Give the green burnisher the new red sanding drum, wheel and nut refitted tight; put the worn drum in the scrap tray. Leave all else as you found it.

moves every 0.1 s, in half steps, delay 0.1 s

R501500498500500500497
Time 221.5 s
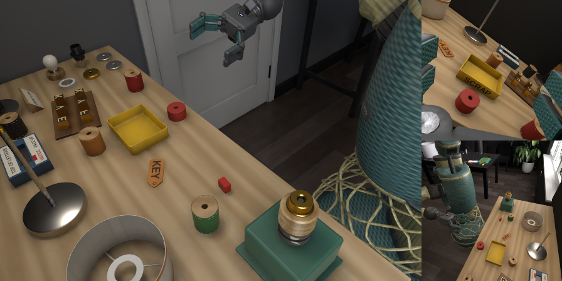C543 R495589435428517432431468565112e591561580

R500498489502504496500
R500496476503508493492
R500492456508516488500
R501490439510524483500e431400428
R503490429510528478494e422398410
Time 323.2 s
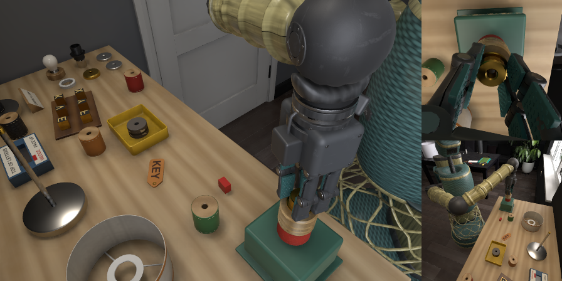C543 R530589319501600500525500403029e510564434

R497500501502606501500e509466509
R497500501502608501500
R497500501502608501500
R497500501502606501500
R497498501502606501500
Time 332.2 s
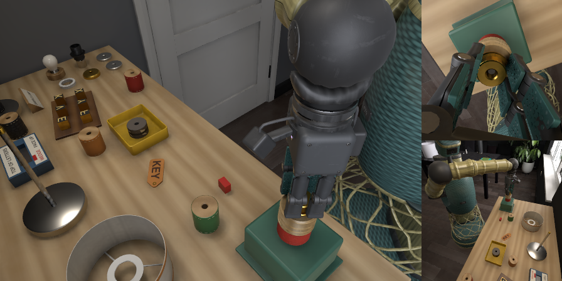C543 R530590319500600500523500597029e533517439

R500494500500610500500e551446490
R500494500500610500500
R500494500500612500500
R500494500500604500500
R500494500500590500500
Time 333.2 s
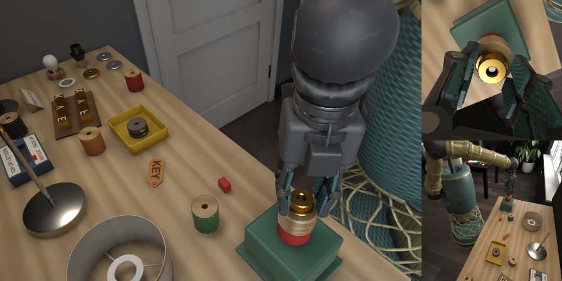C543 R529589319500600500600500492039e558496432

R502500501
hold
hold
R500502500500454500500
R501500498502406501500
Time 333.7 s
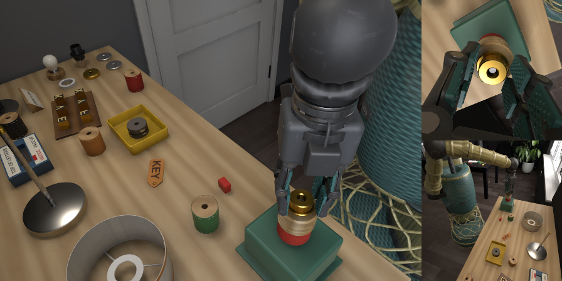C543 R530589319500600500600500506039e555497433

R497502501502390501500
R500502500500390500500
R503500499500390500500
R499502502500392500500
R500502500500390500500
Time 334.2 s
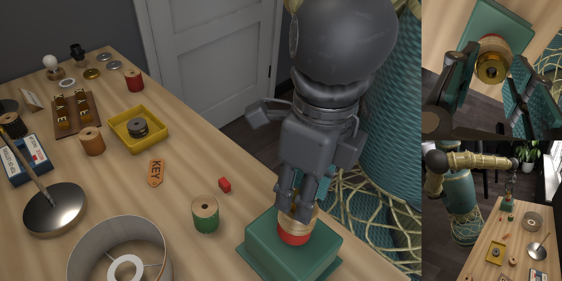C543 R530589319500600500545500589039e537513439

R500502500500390500500
R500502500500390500500
R500502500500390500500
R500502500499390502500
R500502500499390502500
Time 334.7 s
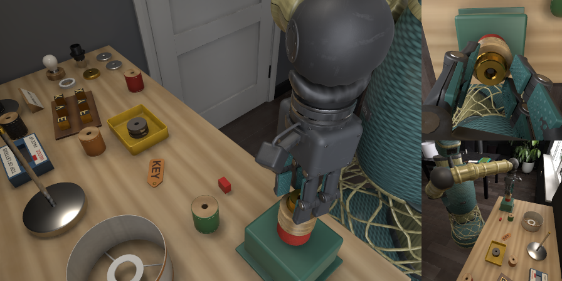C543 R529589319500600500445500584039e524529440

R502500501502390501500
R501500498502392501500
R501502498500394500500
R500502500500394500500
R499500502500394500500
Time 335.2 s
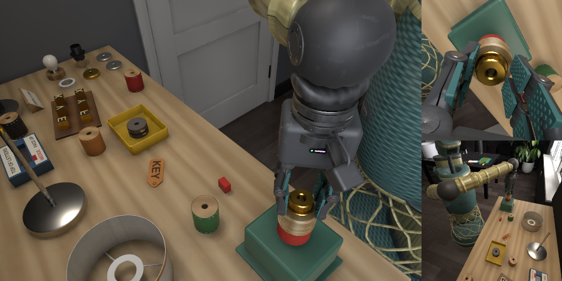C543 R529589319500600500400500496039e517543439

R500500500500394500500
R500502500500396500500e481550489
R502500501500396500500
R503500499500396500500
R501500498500396500500
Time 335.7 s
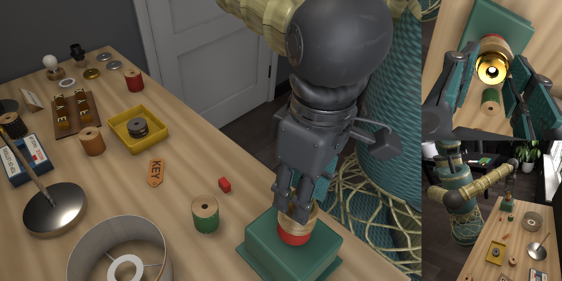C543 R530589319500600500449500414039e512555437

R500502500500396500500
R499502502499396502500
R502500501499396502500e491534490
R501500498502394501500
R501500498500394500500
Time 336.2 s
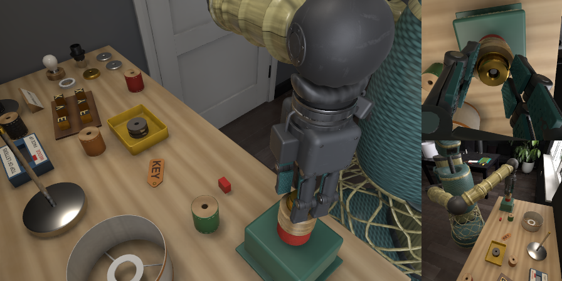C543 R530589319500600500545500411039e510564434

R500500500500396500500
R499500502500412500500e496528489
R500500500500454500500
hold
hold
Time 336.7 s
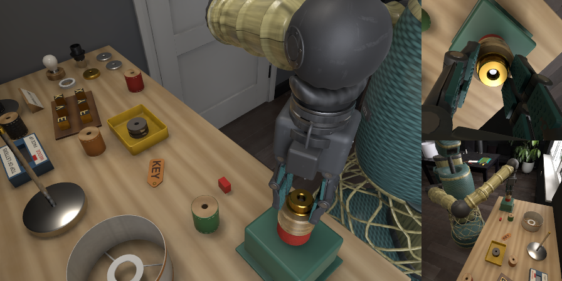C543 R529589319500600500588499452039e509570432

R502500501500500500461
hold
R500500500
hold
R498500499502516501500
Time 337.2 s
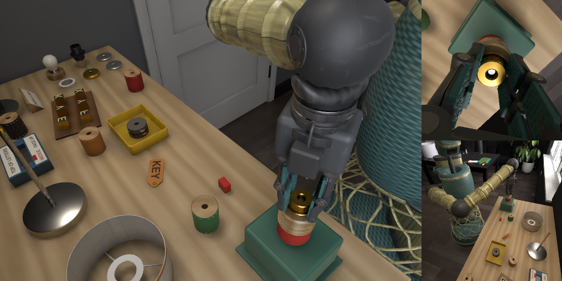C543 R530589319500600500588499452029e509570432

R498500499502558501500
R498500499500592500500
R497500501499604502500e504472511
R497500501502606501500
R497500501502606501500
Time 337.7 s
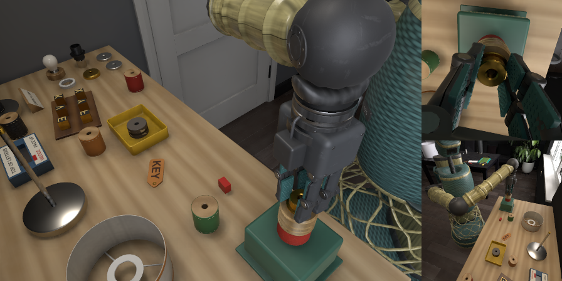C543 R530589319501600500529500404029e510563434

R497500501502606501500
R497500501502606501500e509466509
R497500501502608501500
R497500501502608501500
R497500501502606501500
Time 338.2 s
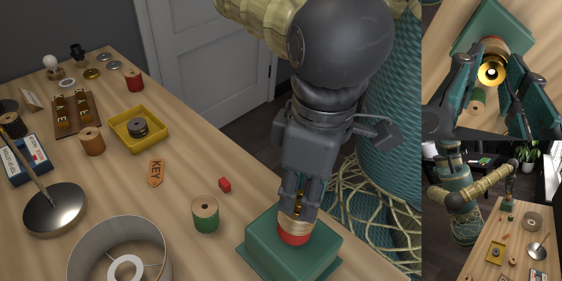C543 R530589319500600499443500418029e512556437

R497500501502606501500
R497498501502608501500e516458507
R499498502503608499500
R499498502503606499500
R499498502502608501500
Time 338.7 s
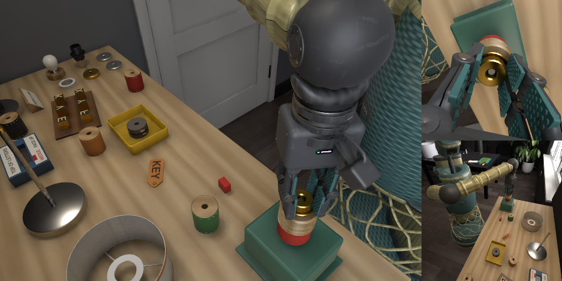C543 R530590319500600500401500513029e517542439

R499498502500610500500
R499498502500612500500
R499498502501612498500
R499496502501612498500
R499496502500612500500
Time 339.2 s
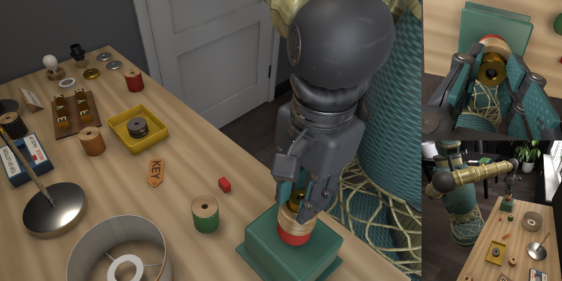C543 R530590319500600500461500592029e526527440

R499496502500612500500
R500496500500612500500e544446493
R500496500500612500500
R500496500500612500500
R500494500500612500500
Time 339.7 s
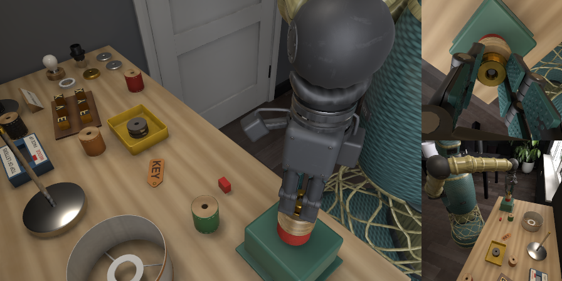C543 R530590319500600500560500580029e538511438

R500494500500610500500
R500494500500600500500
R500494500501590498500
R498494499501580498510e562456475
R498492499500552500500
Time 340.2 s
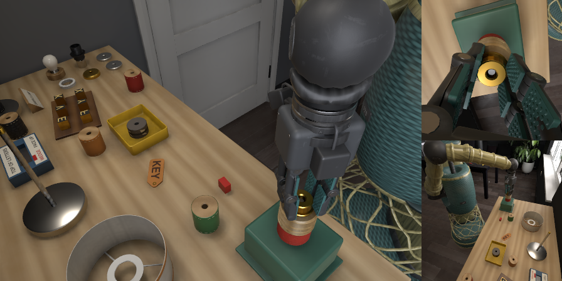C543 R530590319501600499600500508029e551500434

R498494499502520501500
hold
hold
hold
hold
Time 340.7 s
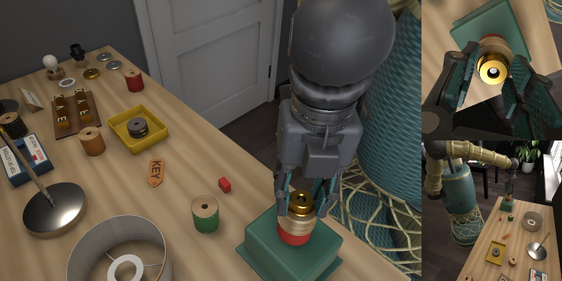C543 R529590319500600500600500492039e557496431

hold
R502500501500454500500
R502500501500408500500
R497502501500392500500
R500502500499390502500
R503502499499390502500
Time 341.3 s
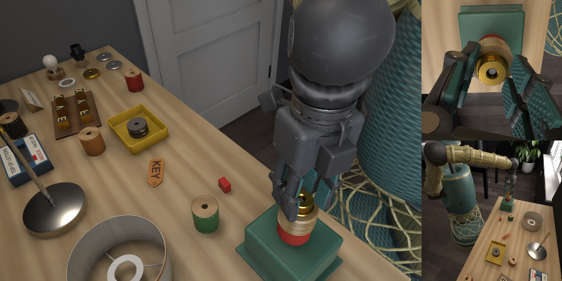C543 R529590319500600500589500545039e547504435

R500500500500392500500
R497502501500392500500
R500502500500392500500
R502502501502392501500
R500502500502390501500
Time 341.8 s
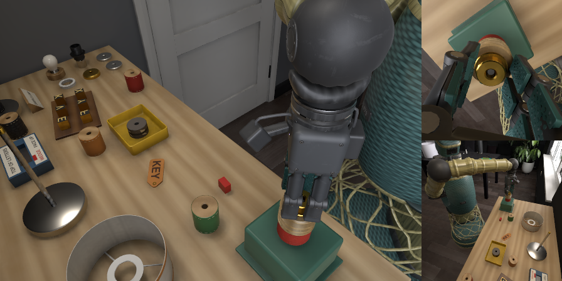C543 R530590319500600500496500600039e529522440

R501502498500390500500
R500500500500392500500
R500500500500392500500
R500502500500392500500
R500502500500392500500
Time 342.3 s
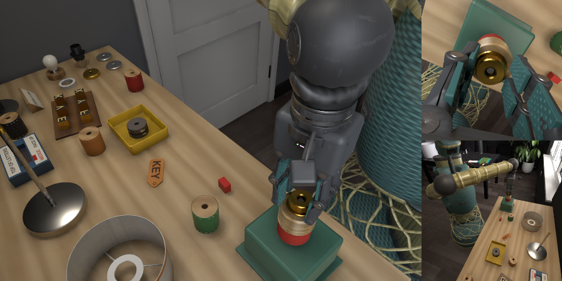C543 R530590319500600500412500547039e519537440

R500500500500390500500
R502500501500392500500
R500502500500396500500
R500502500499396502500
R501500498500396500500
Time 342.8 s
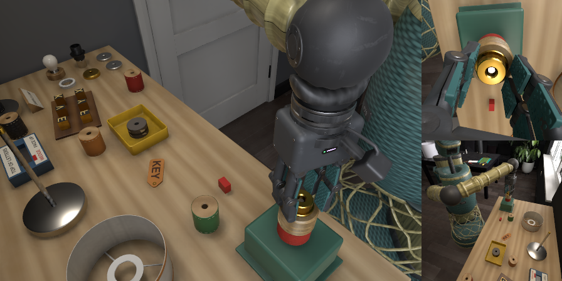C543 R529590319500600500409500459039e515548438

R503500499500396500500
R501502498500396500500e486546487
R500502500500396500500
R500500500500396500500
R502498501500396500500
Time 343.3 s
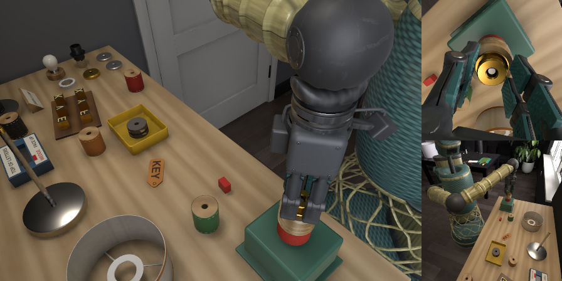C543 R529590319500600500494500400039e510561435

R502500501499396502500
R500502500499420502500
R500500500500462500500
hold
hold
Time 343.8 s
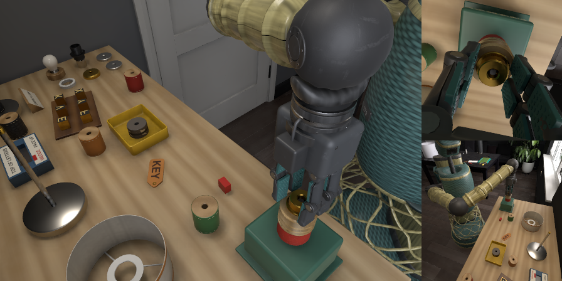C543 R530590319500600500557499418039e509566434

R500500500502500501461
hold
hold
hold
hold
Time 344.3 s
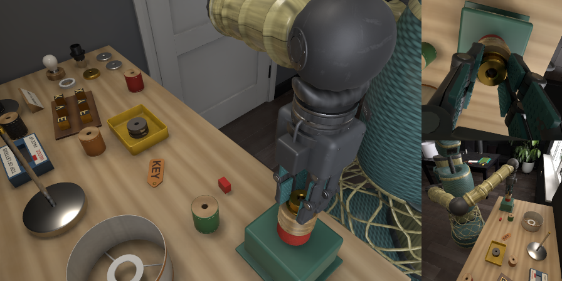C543 R530590319500600500557500418029e510565433

hold
R499500502500524500500
R499500502500566500500e501488507
R499500502500596500500
R499500502500604500500
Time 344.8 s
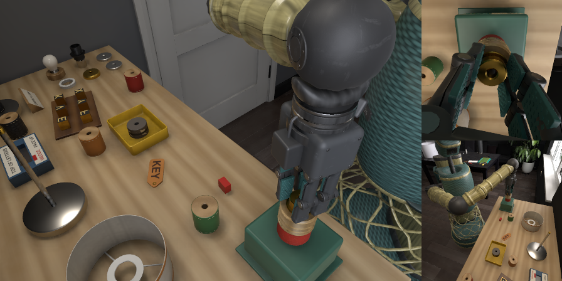C543 R530590319500600500519500402029e510562435

R499500502500604500500
R499500502500606500500
R499500502500606500500e511464509
R499500502500606500500
R499500502500606500500
